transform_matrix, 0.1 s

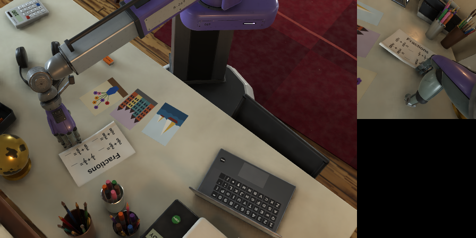R 465 -513 19, -15 2 -99, 90 42 -12, 69, tips 15 5 122, 21 90 123, 4 87 122, -12 90 119, -28 91 104. Camera 1167 -240 1264, -51 6 -86, 6 100 3
matrix: -0.417 0.897 -0.149 0.465 0.905 0.425 0.024 -0.513 0.084 -0.125 -0.989 0.019; gripper: 0.069; thumb: 0.015 0.005 0.122; index: 0.021 0.090 0.123; middle: 0.004 0.087 0.122; ring: -0.012 0.090 0.119; little: -0.028 0.091 0.104

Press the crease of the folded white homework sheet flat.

matrix: -0.416 0.895 -0.163 0.464 0.905 0.425 0.023 -0.513 0.089 -0.138 -0.986 0.021; gripper: 0.071; thumb: 0.015 0.004 0.123; index: 0.021 0.089 0.123; middle: 0.004 0.090 0.123; little: -0.028 0.091 0.103
